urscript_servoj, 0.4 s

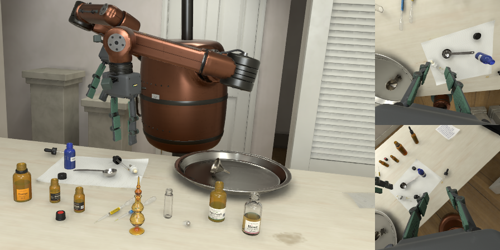R joints 116 24 -77 89 -95 80 -103, 510 178 208, 46 13 -88, 27 -96 0, 56. L joints 59 81 -39 104 99 -105 59, 541 443 129, -10 -3 -99, 35 -94 0, 46. Torso joints 380. Camera 1018 1365 415, -59 -77 -23, -80 59 6
servoj([2.0208, 0.4158, -1.3411, 1.5615, -1.6666, 1.4024, -1.7993]) # right
rq_move(151) # right
servoj([1.0341, 1.4057, -0.6799, 1.8139, 1.7284, -1.8368, 1.0335]) # left
rq_move(169) # left
set_torso([0.380])

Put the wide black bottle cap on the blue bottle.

servoj([1.9658, 0.3167, -1.4610, 1.5916, -2.0587, 1.1786, -1.6829]) # right
servoj([1.2715, 1.1940, -0.8700, 1.5608, 1.5989, -1.8021, 1.3240]) # left
set_torso([0.379])
